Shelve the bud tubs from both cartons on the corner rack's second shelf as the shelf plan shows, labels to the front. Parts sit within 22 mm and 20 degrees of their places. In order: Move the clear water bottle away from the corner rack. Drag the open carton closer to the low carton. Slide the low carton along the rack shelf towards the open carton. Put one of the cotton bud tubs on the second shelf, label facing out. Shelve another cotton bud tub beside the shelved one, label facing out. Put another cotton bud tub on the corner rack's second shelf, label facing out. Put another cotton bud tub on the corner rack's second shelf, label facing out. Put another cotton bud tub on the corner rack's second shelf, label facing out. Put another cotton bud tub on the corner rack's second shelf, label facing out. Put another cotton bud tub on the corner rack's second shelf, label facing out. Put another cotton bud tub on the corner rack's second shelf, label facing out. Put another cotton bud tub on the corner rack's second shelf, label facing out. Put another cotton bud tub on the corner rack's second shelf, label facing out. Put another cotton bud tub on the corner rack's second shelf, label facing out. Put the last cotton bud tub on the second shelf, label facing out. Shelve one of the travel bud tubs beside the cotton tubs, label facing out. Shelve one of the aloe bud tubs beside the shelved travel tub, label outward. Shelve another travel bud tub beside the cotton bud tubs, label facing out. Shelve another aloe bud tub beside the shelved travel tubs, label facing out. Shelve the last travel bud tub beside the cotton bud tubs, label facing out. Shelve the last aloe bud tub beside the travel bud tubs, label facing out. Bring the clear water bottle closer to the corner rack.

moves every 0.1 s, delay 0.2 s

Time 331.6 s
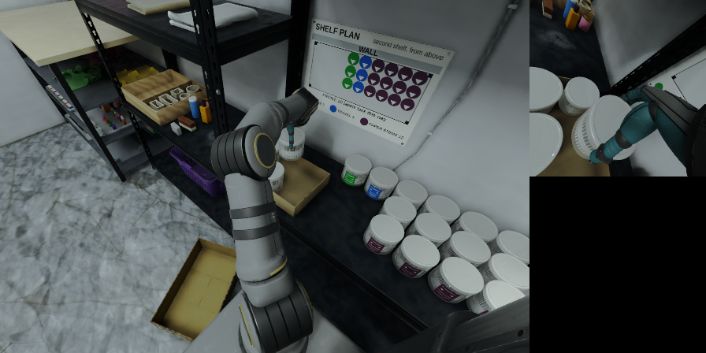C546 R525626421500600500500500600081t513486601i519590604m503585605e495563326 E452547

R499499486500493500500e501492492
R498497467500482500500
R498496446500471500500
R497495431500464500500
R496495424499460500500
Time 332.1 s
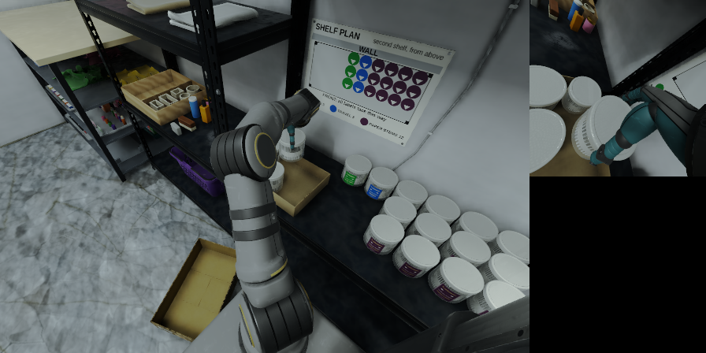C546 R525626418500600500495500600081t512485601i518591604m503585605e495561324 E452547

R496495421499458500500
R499497421499457500500t499509502m502491501
R506500422499457500500
R520508427499458501500
R536516435499460501500
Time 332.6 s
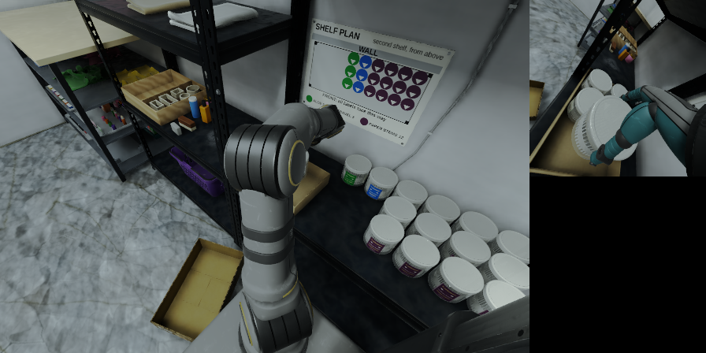C546 R524624390501600500446500584081t512485601i518591604m503584605e504548307 E452547

R553525447499465501500
R565532460499470500500
R571537471499475500500
R572540478499478500500t500508502i498487504e538541555
R560543484499483500500e537542545
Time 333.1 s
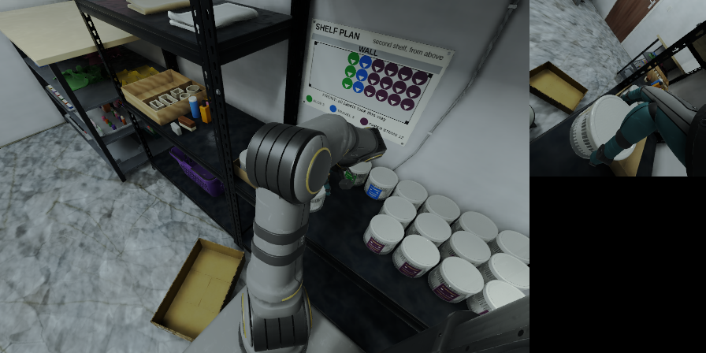C546 R538630366500600501411500546081t512485601i518590604m504584606e511549309 E452547

R543544489500489500500e531537534
R524541494500494500500
R511533497
R504522499
hold
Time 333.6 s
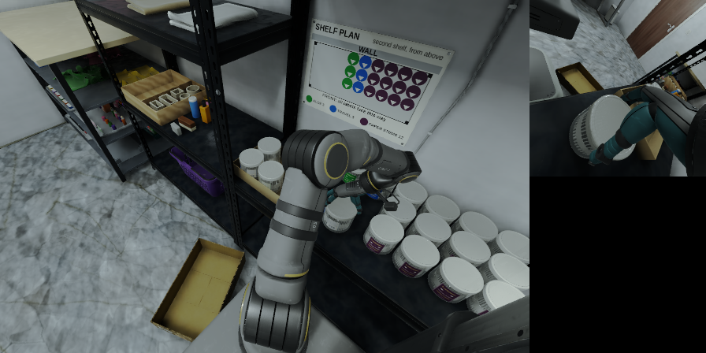C546 R560647359499600500403499526081t514485601i518590604m504584606e524564326 E452547

hold
R500501500500500499500
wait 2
R499500500t499505501i499492502m500494500
Rt500501500i500498501m500499500
Rt500499500i500501500m500501500
Rt500498499i500502499m500501500
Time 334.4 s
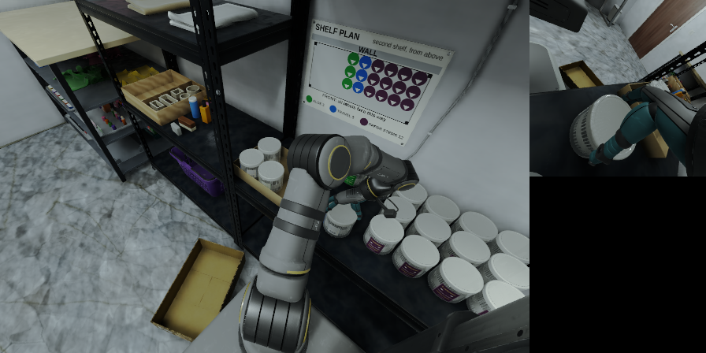C546 R561653359500600500403500525081t514485601i518590604m504585606e526567328 E452547

Rt500498499i500501499m500502500
Rt499498499i500502499m500503500
Rt500496497i500510494m500510496
R500498500t499494495i500512492m500512494
R500489500i500510493
R500478500t500501500i500501498m500504498
R500468501t500501500i500503497m500504497
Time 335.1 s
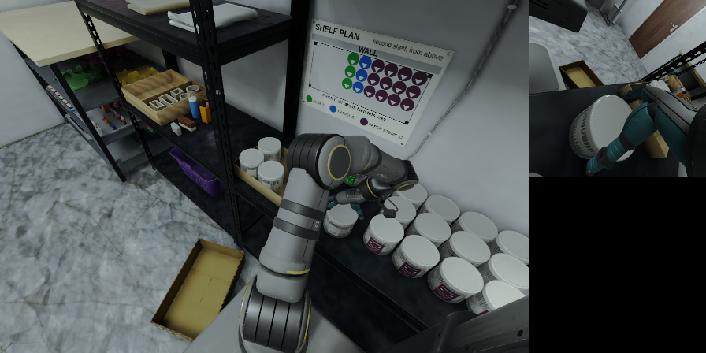C546 R561652359500600500403500525081t513476596i518599600m504596602e526567327 E452547

R499462500t500499500i500505496m500504497
R499461500t500499499i500507495m500504497
R499465500
R499476500
hold
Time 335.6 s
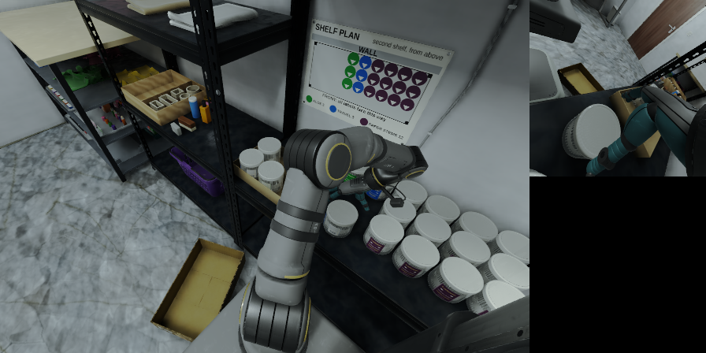C546 R561640359500600500403500525081t513476595i517602598m504602598e524562323 E452547

R500495500
hold
hold
hold
R493487507499513500500
R487474514499525499500
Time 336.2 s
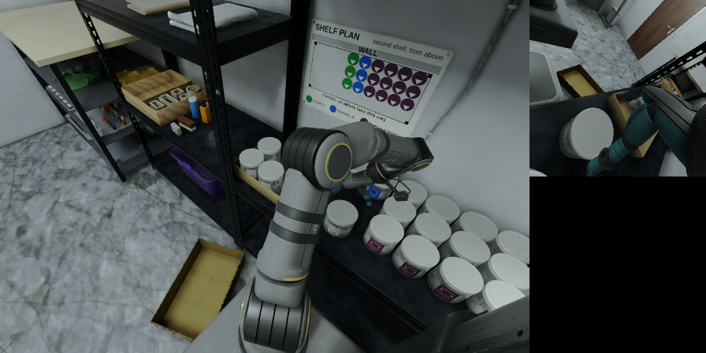C546 R561635359500600500403500525081t513477596i517602598m504603597e523560321 E452547

R483464519498536499500e475476476
R484461521498541499500e473476472
R488464521498542499500
R492467521498543499500
R497472520498543499500
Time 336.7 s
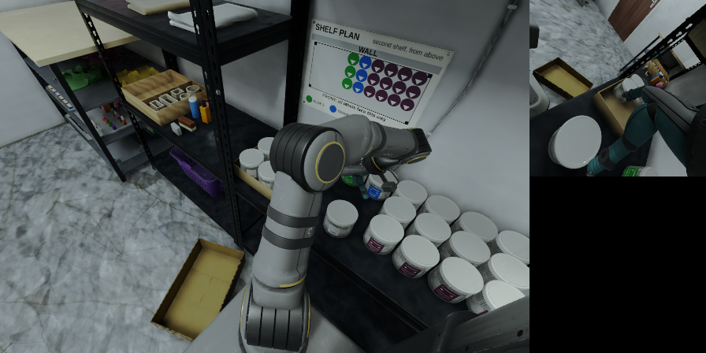C546 R557627364501600498416502554081t513477596i517602598m504603597e517554316 E452547

R501477519498543499500
R505484518498543499500
R507489517499542499500
R510496515499542499500
R511501513499542499500
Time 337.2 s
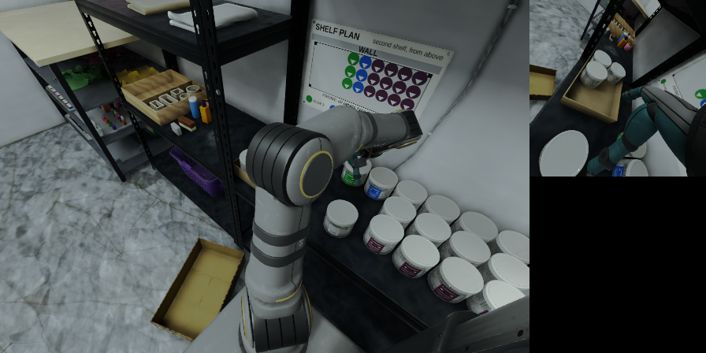C546 R556616371501600494459506591081t513477596i517602598m504603597e510547305 E452547

R512506511499542499500e485500501
R512510508499542499500e481503507
R512515505499541499500e476506513
R512518502500541499500e473510518
R511521498500541498500
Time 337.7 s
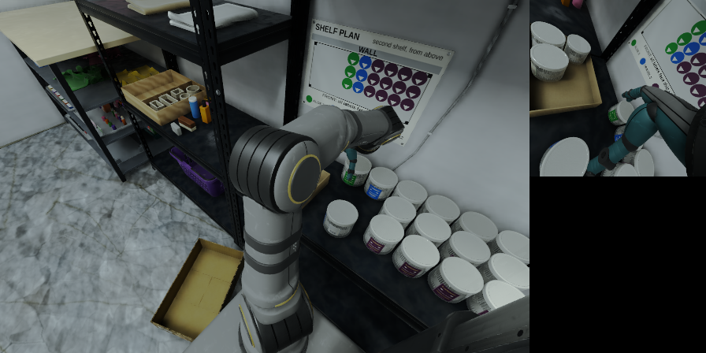C546 R560616376498600492515508598081t513477596i517602598m504603597e505546302 E452547

R510524494500542498500
R507525489501543498500
R504526485501543498500
R500525478502543497500
R496524472502542496500
